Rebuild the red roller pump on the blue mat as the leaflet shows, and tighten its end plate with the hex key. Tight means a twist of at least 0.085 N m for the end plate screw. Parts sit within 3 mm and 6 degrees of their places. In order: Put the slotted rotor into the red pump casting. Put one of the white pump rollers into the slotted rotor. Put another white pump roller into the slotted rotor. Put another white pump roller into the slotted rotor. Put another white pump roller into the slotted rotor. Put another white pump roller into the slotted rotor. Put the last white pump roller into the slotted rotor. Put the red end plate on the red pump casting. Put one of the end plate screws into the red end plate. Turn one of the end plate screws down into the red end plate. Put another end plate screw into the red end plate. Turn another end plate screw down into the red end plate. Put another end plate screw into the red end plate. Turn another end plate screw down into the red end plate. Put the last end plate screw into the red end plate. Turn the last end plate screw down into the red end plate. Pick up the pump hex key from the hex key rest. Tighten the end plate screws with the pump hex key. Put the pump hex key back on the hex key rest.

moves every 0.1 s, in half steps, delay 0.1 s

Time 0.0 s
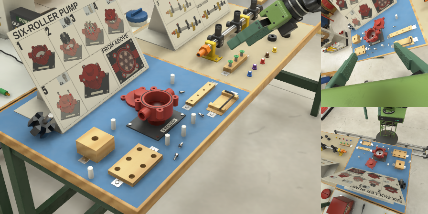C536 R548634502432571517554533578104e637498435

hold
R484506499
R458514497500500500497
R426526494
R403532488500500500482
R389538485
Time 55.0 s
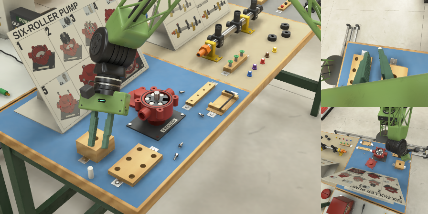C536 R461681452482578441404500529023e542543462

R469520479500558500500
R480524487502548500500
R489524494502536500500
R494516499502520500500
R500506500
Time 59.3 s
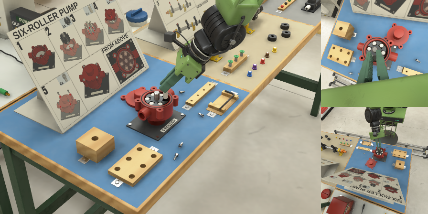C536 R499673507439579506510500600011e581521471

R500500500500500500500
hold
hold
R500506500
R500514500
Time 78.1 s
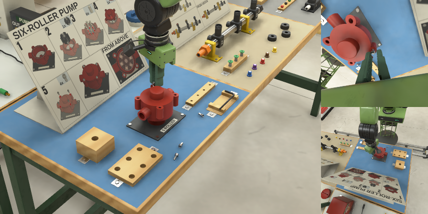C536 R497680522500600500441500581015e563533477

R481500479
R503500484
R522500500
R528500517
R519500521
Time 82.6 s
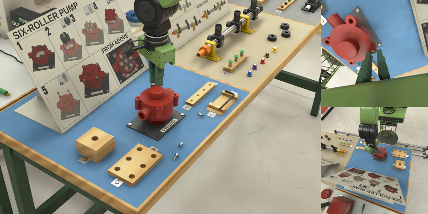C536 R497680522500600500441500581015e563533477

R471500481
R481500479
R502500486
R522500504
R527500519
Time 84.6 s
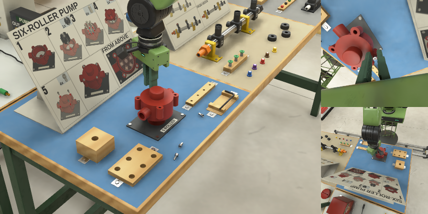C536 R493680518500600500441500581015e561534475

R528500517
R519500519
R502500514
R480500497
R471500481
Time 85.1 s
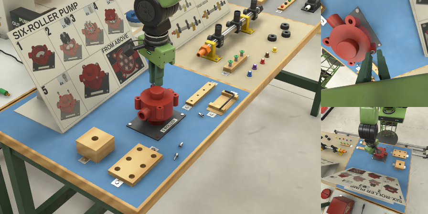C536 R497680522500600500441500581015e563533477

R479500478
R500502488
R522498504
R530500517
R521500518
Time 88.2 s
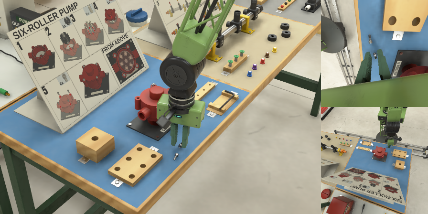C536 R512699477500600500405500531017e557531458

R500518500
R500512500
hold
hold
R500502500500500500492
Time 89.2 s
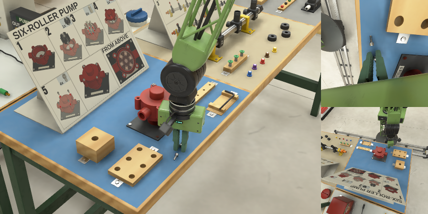C536 R513703477500600500404500528009e554533459

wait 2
R498482500497504504500
R496466499493506507500
R496468499488508510500
R494480501486512514500
R491484503485514516500
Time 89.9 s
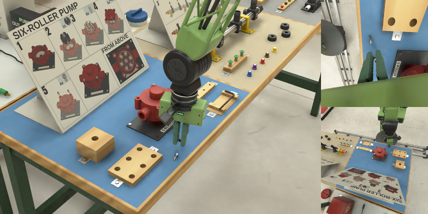C536 R512697477494600494406496533009e559529459

R492482501485512516500
R489484502483512515500
R489482504483514517500
R489482506483514517500
R489482504481514517500
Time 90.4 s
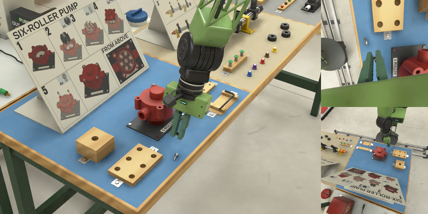C536 R509692478477596481412488546009e566527465

R487478506478516521500
R484474510476520524500
R482470513473522526500
R477466514470524532500
R475462518466528535500
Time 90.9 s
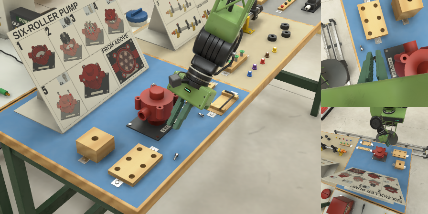C536 R505685480453583468425482564009e571527473

R476460522463530536500
R476460524463530536500
R475460526463530536500
R475460528463528538500
R477464529463528538500
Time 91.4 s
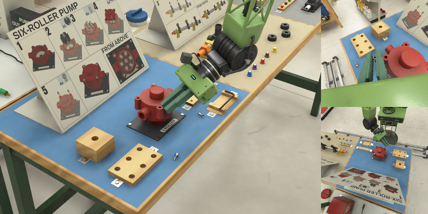C536 R498674487421549464452486587009e573531486

R479472529466528535500
R486490522473522528500
R491508515481514519500
R495510505488506510500
R498504500495502505500
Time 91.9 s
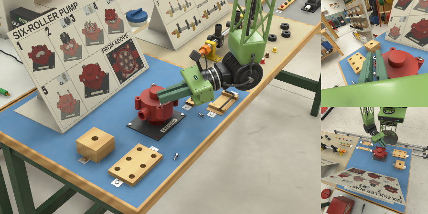C536 R494671493406520473472499596009e566543498

hold
hold
R500500498
hold
R500500498
R498500498
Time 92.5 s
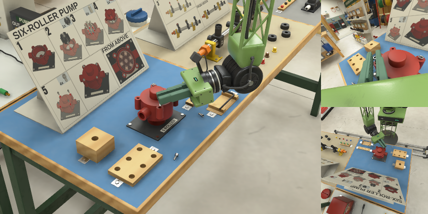C536 R494671493405518473473499596009e565545500

R498500498
hold
hold
hold
R500506500
R502512500
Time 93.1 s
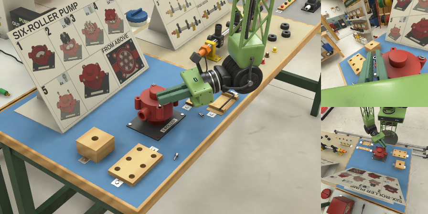C536 R494671493405518473473499596009e565545499

R500516500
R500514500
R500510500
hold
hold
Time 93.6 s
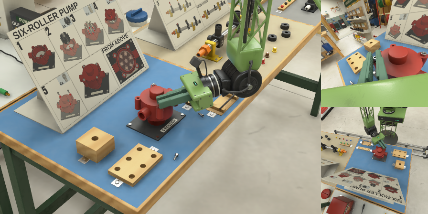C536 R494674493405518473473499596009e563547502

R500502500500500498505
hold
hold
hold
hold
hold
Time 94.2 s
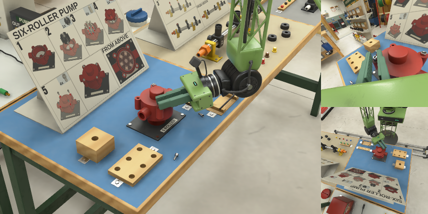C536 R494674493405519473473499596014e563547501

hold
hold
hold
R502500502
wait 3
R502502500505500483500
R504506501510500465500
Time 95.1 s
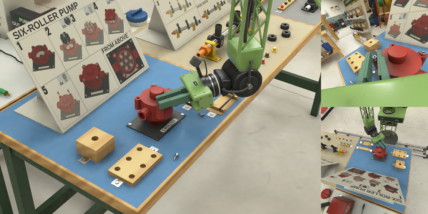C536 R494674493405519473473499596014e563547502

R508504499514500454500
R508512503513500447500
R510508500515500446500
R510508502517500446500
R510508504514500452500
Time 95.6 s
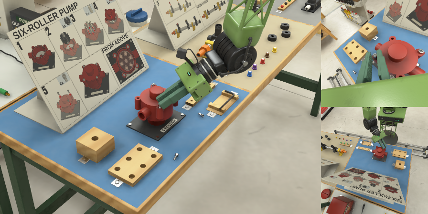C536 R496676493422558477472500596014e574530484

R510506504513500460500
R508506503512500465500
R504504501509500471500
R504504503506502477500
R504504501506500479500
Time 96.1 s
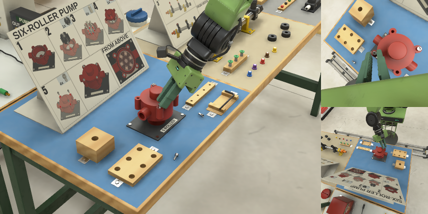C536 R498678494448584485472500596014e576523471

R506504501506500479500
R504504501505500481500
R504504499505500481500
R504504501507500481500
R504504503507500481500
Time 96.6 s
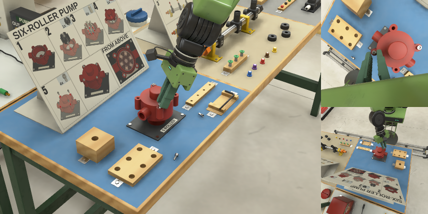C536 R499679494464593489472501596014e575523467

R506504501505500481500
R506504501506500479500
R506504501506500479500
R504502501508500477500
R508502501509500471500
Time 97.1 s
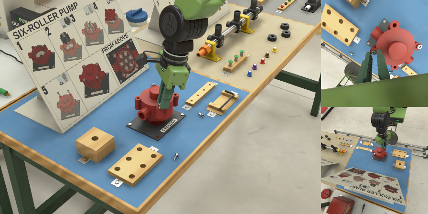C536 R500680495482598494472501596014e571524464

R508504503509502471500
R504504503505502483500
hold
hold
R500500500
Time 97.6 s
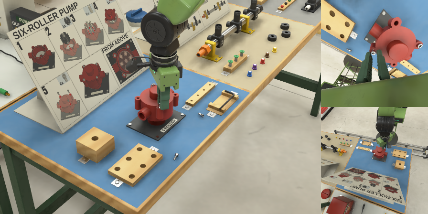C536 R502680495500600500473500596014e566526462

R500500502
R499500506
R493500507
R478500500502498500500
R467500492
R478500486
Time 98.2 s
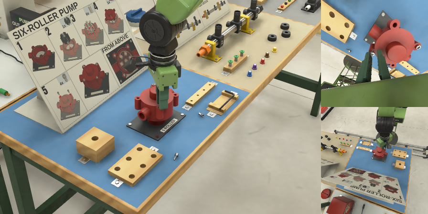C536 R500680495500600500472500596016e564527462

R500500486
R523500496
R531500509
R522500516
R498500514
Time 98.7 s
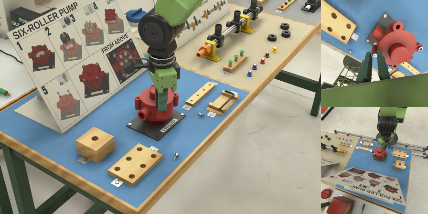C536 R501680494500600500472500596014e565526461

R475502504
R467500492
R478500486
R500500486
R523498496
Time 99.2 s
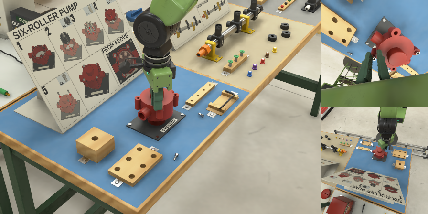C536 R497680494500600500472500596014e563528461

R533500510
R522498516
R498500514
R475502504
R467500492
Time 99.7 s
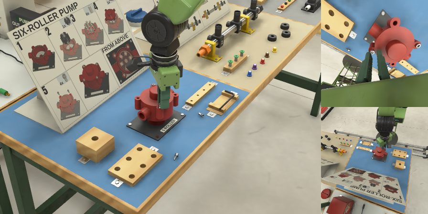C536 R501680496500600500472500596015e565526462

R476500486500502500500
R498500486
R523500496
R533500510
R522500516
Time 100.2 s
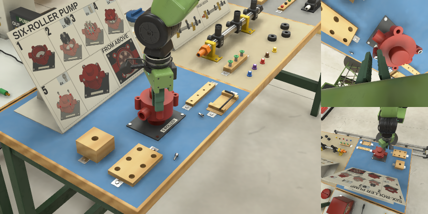C536 R499680494500600500473500596015e564527461

R500500514
R475500504
R467500492
R478500486
R500500486
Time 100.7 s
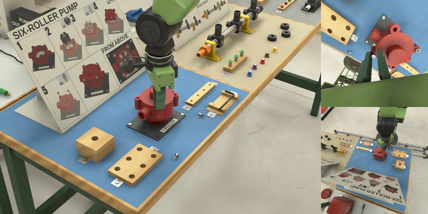C536 R498680495500600500473500596015e563528462

R523500496
R533500510
R522500516
R498500514
R475502504
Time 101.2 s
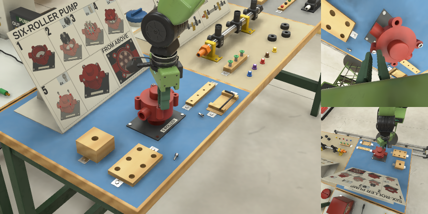C536 R502680495500600500473500596014e566526462

R467500492
R478500486
R500500486
R525498496
R533500510
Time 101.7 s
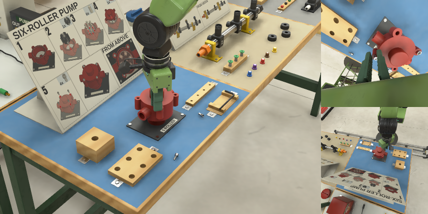C536 R498680493500600500473500596015e563527461

R522500516
R498500514
R475500504
R467500492
R478500486
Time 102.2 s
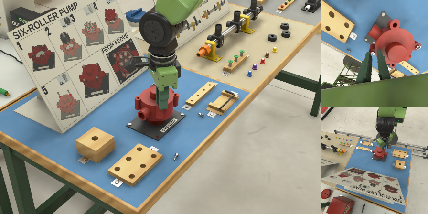C536 R500680495500600500473500596016e564527462

R500500486
R525498496
R533500508
R523500510
R505500507
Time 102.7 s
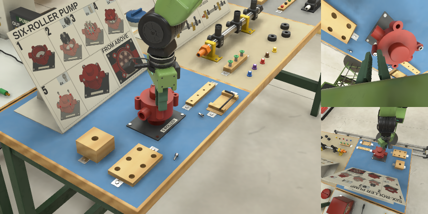C536 R501680494500600500473500596015e565526461

hold
R500500502
hold
hold
R499500504
R495500505
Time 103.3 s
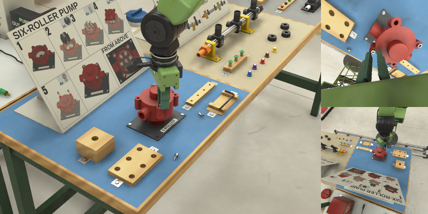C536 R502680495500600500473500596014e565526462

R480500501
R467500492
R474500487
R496500487
R521500495
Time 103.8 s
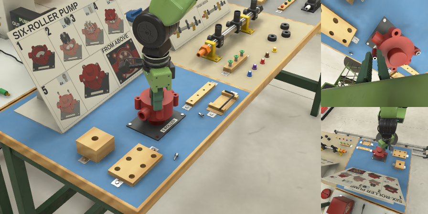C536 R498680493500600500473500596014e563528461

R533500508
R524500512
R502498512
R479500505
R469500493
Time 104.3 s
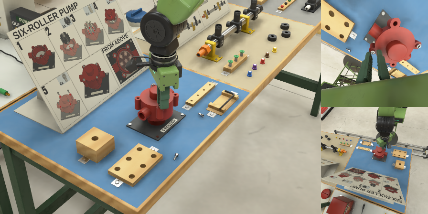C536 R501680495500600500473500596015e565526462

R474500487
R494502489
R519500497
R533500508
R526500513
